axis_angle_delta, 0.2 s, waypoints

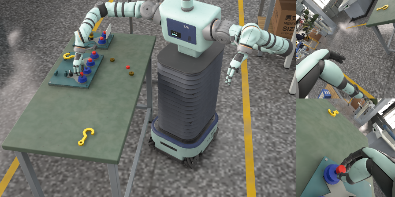R 563 -385 878, -4 4 -100, 98 21 -3, 14, tips 12 27 104, 18 56 106, 3 51 105. L 392 427 1088, 0 0 -100, -100 0 0, 81, tips 13 10 103, 18 -89 104, 3 -89 105. Base. Camera 1575 825 2022, -60 -44 -66, -58 82 -2

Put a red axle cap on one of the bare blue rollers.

right position: 0.1 0.0 -0.7; rotation: 0.73 0.68 -0.01 2.3; gripper: 0.0; thumb: 0.2 1.2 -0.4; index: -0.1 -0.9 -0.3; middle: 0.0 -0.1 0.0
left position: 0.0 0.0 0.0; rotation: -0.73 0.68 0.03 0.1
base: 0.0 0.0 0.0
